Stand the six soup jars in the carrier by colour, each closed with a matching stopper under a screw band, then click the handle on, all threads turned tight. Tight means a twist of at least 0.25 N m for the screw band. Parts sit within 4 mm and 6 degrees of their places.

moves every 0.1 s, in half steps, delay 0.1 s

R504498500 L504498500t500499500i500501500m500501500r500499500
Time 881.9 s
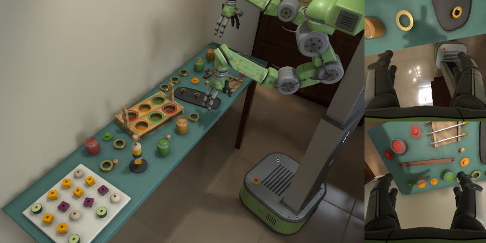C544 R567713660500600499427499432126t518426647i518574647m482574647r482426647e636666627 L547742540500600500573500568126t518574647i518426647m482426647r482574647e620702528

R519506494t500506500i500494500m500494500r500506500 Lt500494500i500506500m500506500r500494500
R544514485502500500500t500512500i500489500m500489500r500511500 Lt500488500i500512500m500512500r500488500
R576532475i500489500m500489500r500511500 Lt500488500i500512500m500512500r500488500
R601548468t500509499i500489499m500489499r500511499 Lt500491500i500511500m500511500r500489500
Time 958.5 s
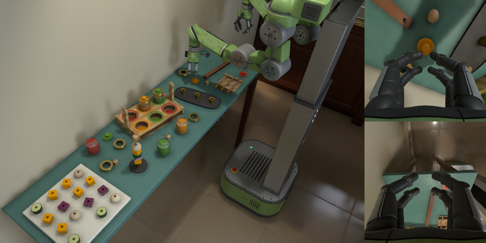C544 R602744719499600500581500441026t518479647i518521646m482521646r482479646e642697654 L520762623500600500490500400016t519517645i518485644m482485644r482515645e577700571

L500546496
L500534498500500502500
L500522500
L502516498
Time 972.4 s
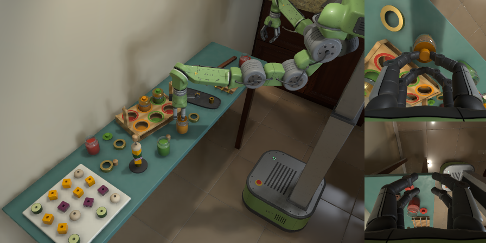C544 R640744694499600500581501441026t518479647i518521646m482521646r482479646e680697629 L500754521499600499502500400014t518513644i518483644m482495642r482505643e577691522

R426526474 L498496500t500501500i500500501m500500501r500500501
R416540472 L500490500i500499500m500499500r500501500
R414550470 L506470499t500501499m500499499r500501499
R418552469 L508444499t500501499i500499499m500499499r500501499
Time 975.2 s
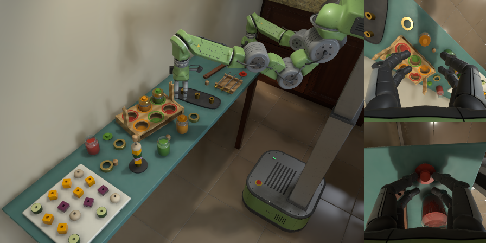C544 R608773683500600500581500441026t518479647i518521646m482521646r482479646e666710630 L501716521500600500502500400060t518537646i518462646m482463646r482537646e578669522

hold
hold
Rt500505500i500495500m500495500r500505500
Rt500510500i500490500m500490500
Rt500505500i500495500m500495500
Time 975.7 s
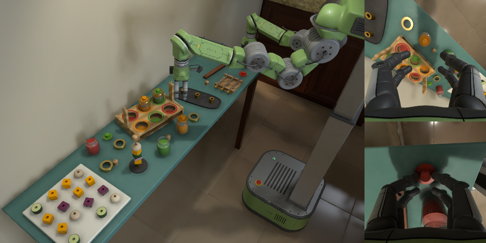C544 R608773683500600501581500441022t518481647i518519646m482519646r482481647e666710630 L501716521500600500502500400060t518537646i518462646m482463646r482537646e578669522

Rt499500500i500501500m500495500r500505500
Rt500499499i500500499m500497500r500505500
Rt500503499i500497499m500499500r500501500
Rt500516494i500478491m500482491r500517492
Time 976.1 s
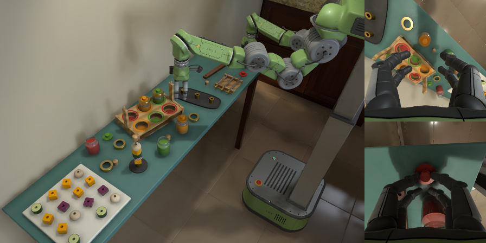C544 R608773683500600501581500441020t518482647i518518647m482513647r482487647e666710630 L501716521500600500502500400060t518537646i518462646m482463646r482537646e578669522

Rt500525488i500465482m500469482r500529482
Rt500520491i500471486m500477487r500522488
Rm500484491r500516491
Ri500472487m500484492r500516492
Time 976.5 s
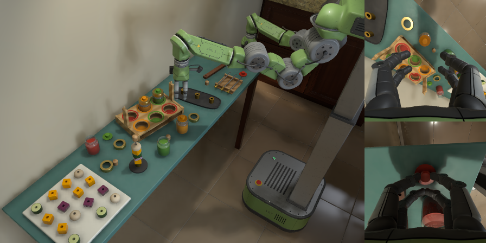C544 R608773683500600501581500441015t518485646i518516646m482504642r482494643e666710630 L501716521500600500502500400060t518537646i518462646m482463646r482537646e578669522

hold
R504484500
R504462500
R500432496
R497408488500502500500
R489396475498506500500t500521491i500470485m500482490r500519490
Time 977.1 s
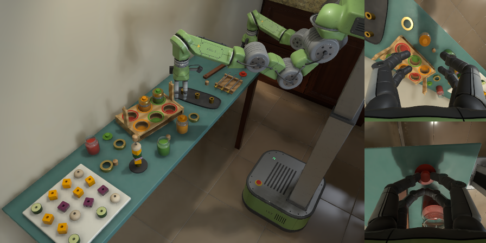C544 R608766683500600501581501441015t518485646i518516646m482504643r482494643e666708630 L501716521500600500502500400060t518537646i518462646m482463646r482537646e578669522

R481398460498510500500t500523489i500467482m500479487r500522487
R469412441500514500500t500525487i500464479m500476485r500524485
R459434424500518498500i500463479r500525485
R456458419498518498500r500524485
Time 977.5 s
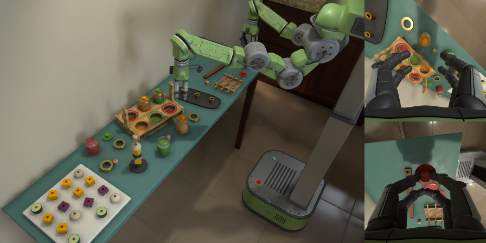C544 R604746675499600501577502436014t518486646i518516646m482504643r482494643e664700628 L501716521500600500502500400060t518537646i518462646m482463646r482537646e578669522

R459482426498516500500t500524488i500465481m500477486r500523486
R469498443498512500500
R482504464498508500500
R494504483t500523488i500466481m500478486
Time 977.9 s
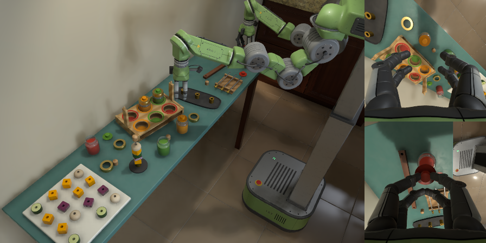C544 R595741660500600501569501428014t518486646i518516646m482504643r482494643e661699623 L501716521500600500502500400060t518537646i518462646m482463646r482537646e578669522

R501504494500502500500
Rm500479487r500522487
R502500500
hold
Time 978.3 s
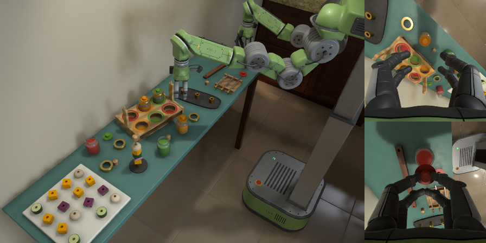C544 R594742658500600501568500426014t518486646i518516646m482504643r482494643e660699622 L501716521500600500502500400060t518537646i518462646m482463646r482537646e578669522

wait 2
R514510512498500502500
R525522523
R527528525
R521528522
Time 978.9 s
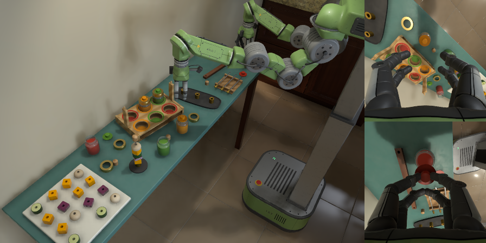C544 R596744660499600500568500426014t518486646i518516646m482504643r482494643e662701623 L501716521500600500502500400060t518537646i518462646m482463646r482537646e578669522

R514530512
R507532505
R502524500
R502518500
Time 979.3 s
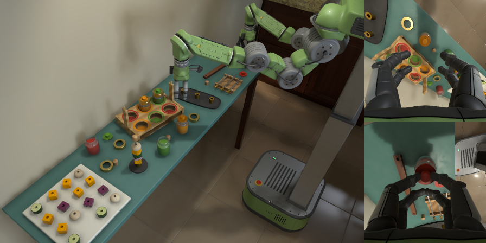C544 R598751663499600500568500426014t518486646i518516646m482504643r482494643e663705623 L501716521500600500502500400060t518537646i518462646m482463646r482537646e578669522

R504522498
R506532497
R507546495t500524488i500465481m500477486r500524486
R509558495t500526487i500463480m500475484r500526484
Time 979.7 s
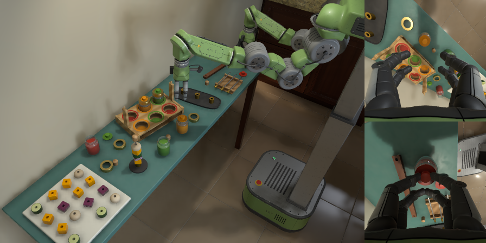C544 R598753663499600501568502426014t518486646i518516645m482504643r482494643e663706623 L502716521500600500502500400060t518537646i518462646m482463646r482537646e578669522

R509558495t501528485i500459477m500472481r500529481
R509558495t501531483i500456474m500469477r500532477
Rt500532481i500455472m500467475r500534475
Rt500533481i500455471m500466474r500534474
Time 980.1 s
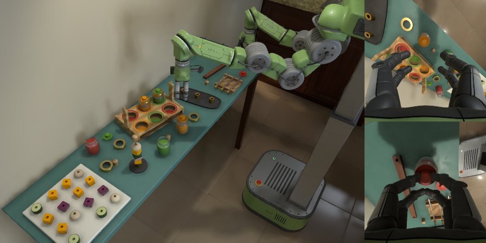C544 R598754663498600503568504426013t518486645i518516644m482504642r482494643e664708623 L502716520499600500502500400060t518537646i518462646m482463646r482537646e577669522

R509548495t500525487i500463481m500473482r500527482
R506524497t500509497i500486496m500490495r500510495
R502502500t500499500i500500501m500501500r500499500
R502496502t500499500i500501500m500501500
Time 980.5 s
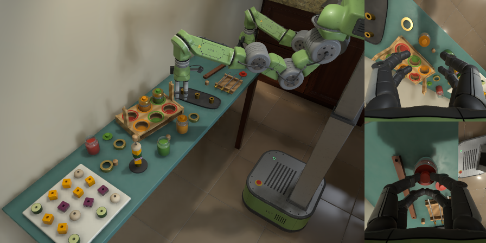C544 R599754663499600502568502426015t518485645i518516644m482504643r482493643e663707623 L502716521500600500502500400060t518537646i518462646m482463646r482537646e577669522

R502492500496502500500t500499500i500501500m500502500r500499500
R505468493498512500500t500498500i500501500m500502500r500499500
R505442489498528502500t500497500i500502500m500502500r500498500
R504432483500560502500t500497500m500503500r500497500
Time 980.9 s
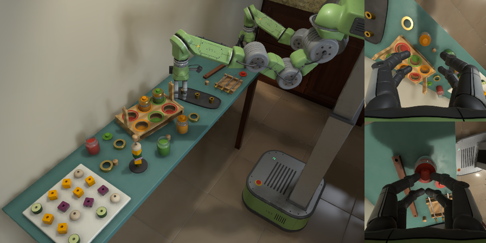C544 R598750663500600500563500423020t518483645i518519645m482507643r482491643e663706623 L501716521500600500502500400060t518537646i518462646m482463646r482537646e578669522

R504444479500590500500i500502501m500510502r500491502
R501466476498606500500t500498501m500511503r500490503
R501484474498610500500m500510502r500491502
R501500474498610500500i500500501m500507502
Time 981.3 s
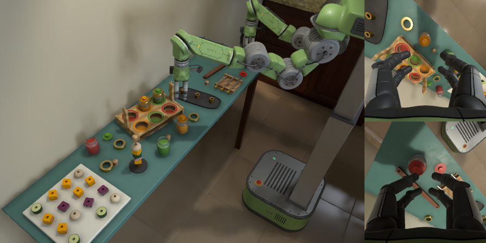C544 R598740658499600500506500400025t518480646i518521646m482516645r482483645e662703622 L501716521500600500502500400060t518537646i518462646m482463646r482537646e578669522

R501510474500610500500t500499501r500497501
R503520473500610500500
R503532471500610502500
R503550471498610502500r500499500
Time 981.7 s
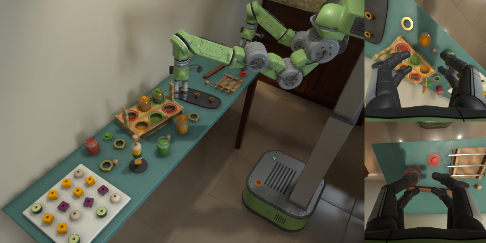C544 R598743652500600500433500425026t518479647i518521647m482521647r482479647e662708620 L501716521500600500502500400060t518537646i518462646m482463646r482537646e578669522

R501564474498604502500
R500572482498582500500
R501570488500554500500
R503552494500526500500
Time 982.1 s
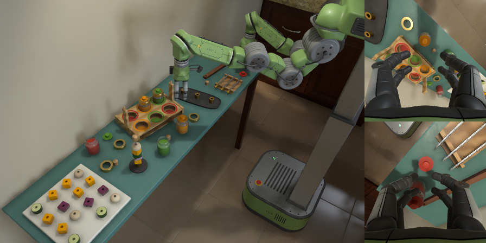C544 R597756647500600500402499481026t518479647i518521647m482521647r482478646e663720618 L501716521500600500502500400060t518537646i518462646m482463646r482537646e578669522

R504530498500510502500
R504514500
hold
hold
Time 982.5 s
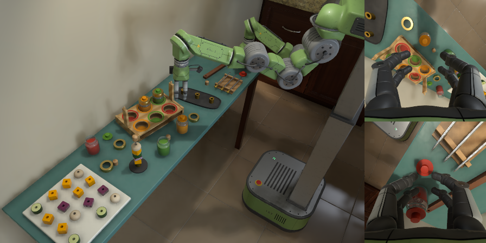C544 R598762647499600500401499489026t518479647i518521647m482521647r482478646e665726617 L501716521500600500502500400060t518537646i518462646m482463646r482537646e578669522

Re506460497
Re506462499
Re506462499
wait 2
R504524500500500498500
R504546500
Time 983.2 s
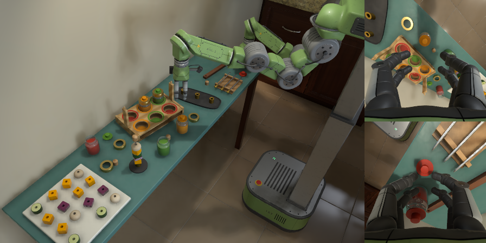C544 R598762647499600500401499488026t518479647i518521647m482521647r482478646e665726617 L501716521500600500502500400060t518537646i518462646m482463646r482537646e578669522

R502548500
R500534500
R502524500
R504516500
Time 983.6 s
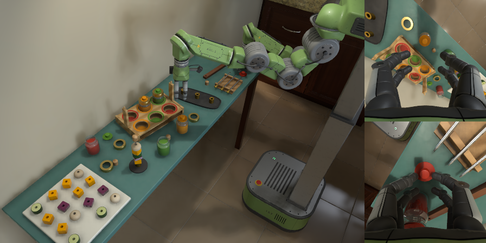C544 R598771647500600500401500489026t518479647i518521647m482521647r482478646e666729617 L501716521500600500502500400060t518537646i518462646m482463646r482537646e578669522

hold
hold
hold
R502500502t500504500i500497500m500497500r500502500
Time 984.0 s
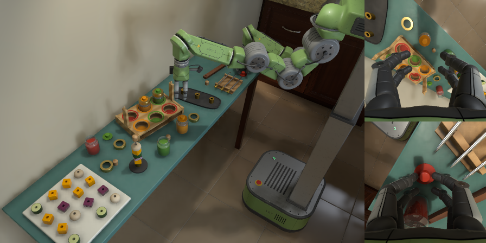C544 R598773647500600500401500489026t518479647i518521647m482521647r482478646e666729616 L501716521500600500502500400060t518537646i518462646m482463646r482537646e578669522

Rt500506500i500495500m500495500r500508500
Rt500506500r500510500
Rt500506500i500495500m500495500r500505500
Rt500501500i500500499m500495500r500505500
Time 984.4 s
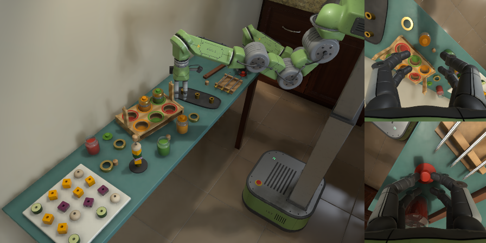C544 R598773647500600500401500489019t518483647i518518647m482517647r482485647e666729616 L501716521500600500502500400060t518537646i518462646m482463646r482537646e578669522

Rt500502499i500498499m500499500r500501500
Rt500514494i500480492m500483493r500518492
Rt500525487i500465482m500470482r500531481
Rt500529484i500459476m500465477r500535476
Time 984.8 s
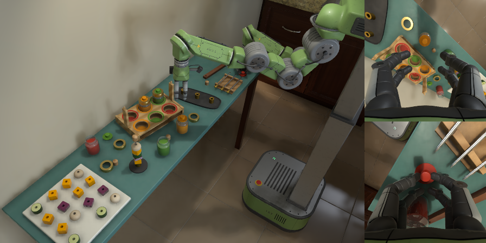C544 R598773647500600500401500489016t518485647i518517646m482508644r482494644e666729616 L501716521500600500502500400060t518537646i518462646m482463646r482537646e578669522

Rt500527485i500462478m500473482r500527482
Rt500526486i500463479m500474484r500526484
Ri500464480m500475485r500525485
R502494500t501525487
R500474496r500524485
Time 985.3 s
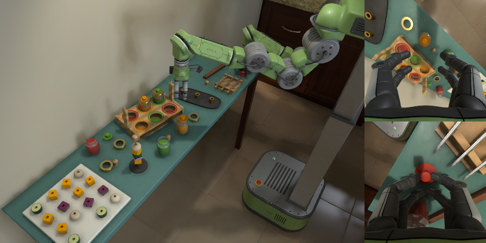C544 R598773647500600500401500489014t518486646i518517646m482506643r482496642e666729616 L501716521500600500502500400060t518537646i518462646m482463646r482537646e578669522

R497450488
R486426469i500465481m500476486r500523486
R478410452t499524488
R471402443
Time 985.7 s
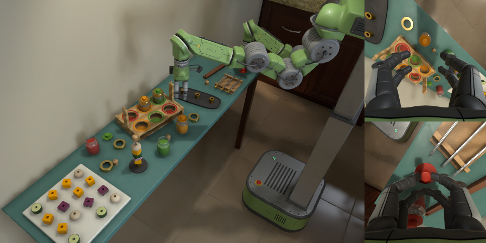C544 R595762643500600500401500488014t519486646i518517646m482506643r482496642e664727616 L501716521500600500502500400060t518537646i518462646m482463646r482537646e578669522

R471406443
R474420449t500524488i500466482m500477486r500522486
R477438460
R487466477
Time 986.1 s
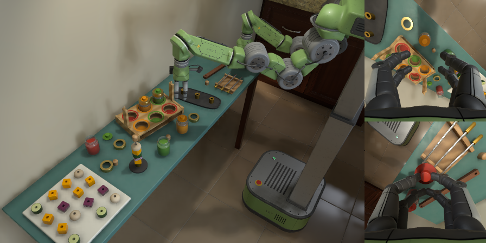C544 R589745631500600500401500488015t518486646i518517646m482506643r482496642e659711613 L501716521500600500502500400060t518537646i518462646m482463646r482537646e578669522

hold
hold
R504498502
hold
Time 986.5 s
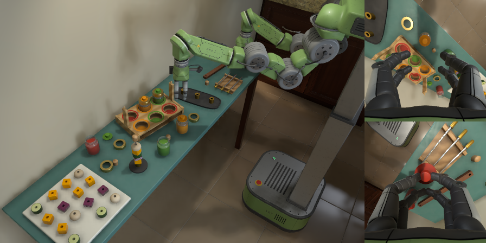C544 R588742630500600500401500489015t518486646i518517646m482506643r482496642e658707612 L501716521500600500502500400060t518537646i518462646m482463646r482537646e578669522

hold
B500502500
B501506500
R502498500 B502511500
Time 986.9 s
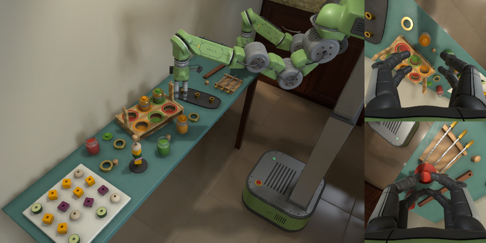C544 R588742629500600500401500489015t518486646i518517646m482506643r482496642e658707612 L501716521500600500502500400060t518537646i518462646m482463646r482537646e578669522

B503515500
B504520500
B505524500
B506528500
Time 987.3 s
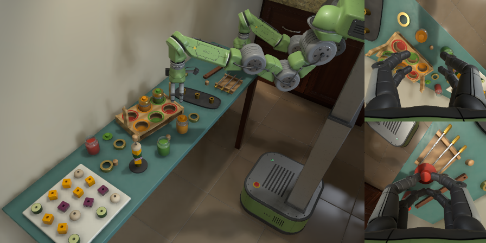C544 R583742625500600500401500488015t518486646i518517646m482506643r482496642e654707608 L496716516500600500502500400060t518537646i518462646m482463646r482537646e573669518

B507532500
B508536500
B508540500
B509543500
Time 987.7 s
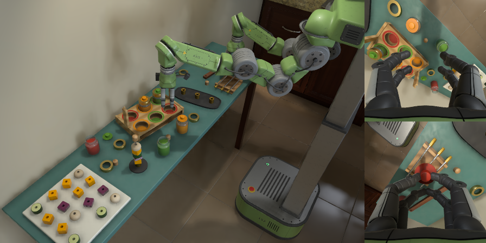C544 R573742615500600500401500489015t518486646i518517646m482506643r482496642e644707599 L486716507500600500502500400060t518537646i518462646m482463646r482537646e564669509

B510547500
B511550500
B511553500
B511555500
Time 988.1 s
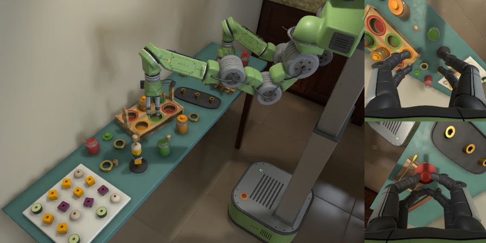C544 R558742602500600500401500489015t518486646i518517646m482506643r482496642e630707586 L472716493500600500502500400060t518537646i518462646m482463646r482537646e550669496

B512558500
B513560500
B513562500
B513563500
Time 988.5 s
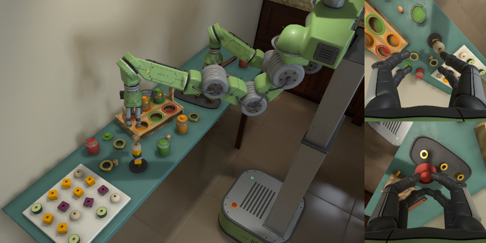C544 R540742585500600500401500489015t518486646i518517646m482506643r482496642e613707570 L454716476500600500502500400060t518537646i518462646m482463646r482537646e532669479

B513564500
B514566500
B514567501
B514567500
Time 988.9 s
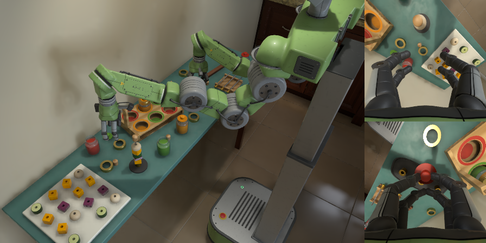C544 R520742566500600500401500489015t518486646i518517646m482506643r482496642e593707551 L434716458500600500502500400060t518537646i518462646m482463646r482537646e512669461

B514566500
B514566500
B514566500
B513565500
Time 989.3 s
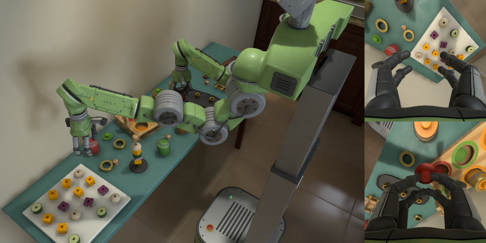C544 R500742547500600500401500488015t518486646i518517646m482506643r482496642e573707532 L413716438500600500502500400060t518537646i518462646m482463646r482537646e492669442

B513564500
B513562500
B513561500
B512559500
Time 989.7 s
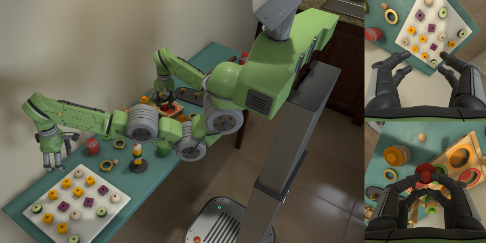C544 R480742529500600500401500488015t518486646i518517646m482506643r482496642e553707514 L394716420500600500502500400060t518537646i518462646m482463646r482537646e473669423

B512556500
B511553500
B511551500
B510548500
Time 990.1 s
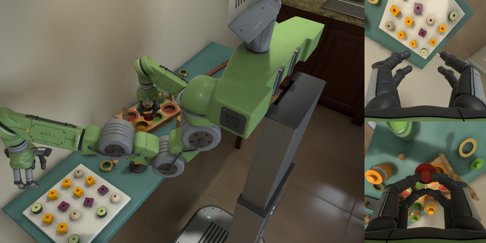C544 R463742513500600500401500488015t518486646i518517646m482506643r482496642e536707498 L377716404500600500502500400060t518537646i518462646m482463646r482537646e455669407

B509544500
B508541501
Rt501523489r500522487 B508537500
B507534500
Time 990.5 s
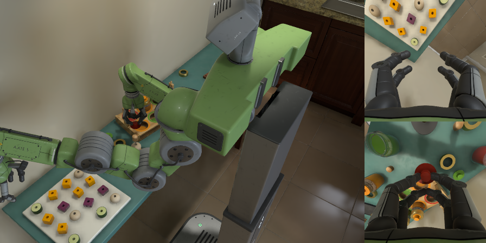C544 R450742500500600500401500488015t518486646i518517646m482506643r482496642e522707485 L363716391500600500502500400060t518537646i518462646m482463646r482537646e441669394

B506529500
B505525500
B505521500
Rm500478487 B504517500
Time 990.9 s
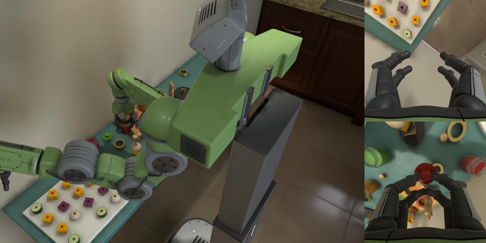C544 R441742492500600500401500488015t519486646i518517646m482506643r482496643e513707476 L355716383500600500502500400060t518537646i518462646m482463646r482537646e432669385

B503512500
B501507500
hold
hold
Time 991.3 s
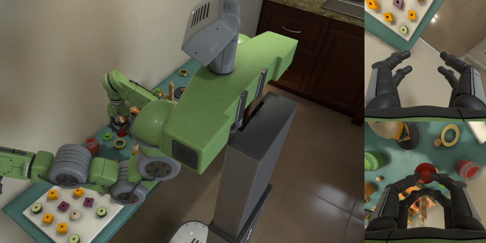C544 R438742489500600500401500488015t519486646i518517646m482506643r482496643e508707472 L351716380500600500502500400060t518537646i518462646m482463646r482537646e428669382

hold
hold
hold
hold
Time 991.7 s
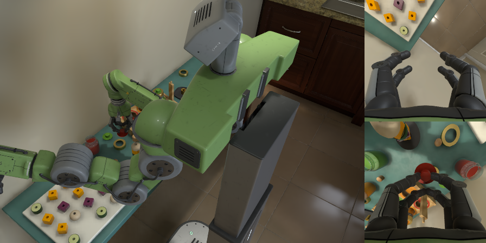C544 R438742489500600500401500488015t519486646i518517646m482506643r482496643e508707472 L352716380500600500502500400060t518537646i518462646m482463646r482537646e428669381

R486492502500510500500
R466488506500522500500e465482508
R443488511500536502500e445476513
R427494515500548502500
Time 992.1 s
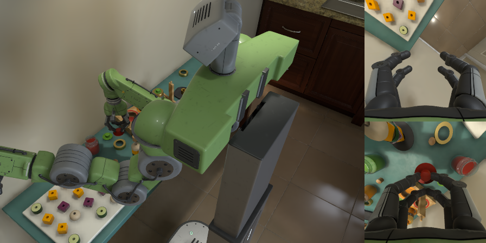C544 R433741490501600500400501498015t519486646i518517646m482506643r482496643e505705473 L352716380500600500502500400060t518537646i518462646m482463646r482537646e428669381

R419498516500552502500t499522489i501467482r500521487e425476515
R417498514500552502500
R421502513500550504500
R429502512500546504500
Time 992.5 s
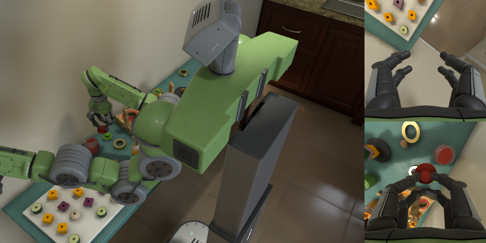C544 R416741493501600499406502534015t518486646i518517646m482506643r482496643e490700476 L351716380500600500502500400060t518537646i518462646m482463646r482537646e428669381

R453504510500534504500
R474502505500520504500
R490502503500510504500
hold
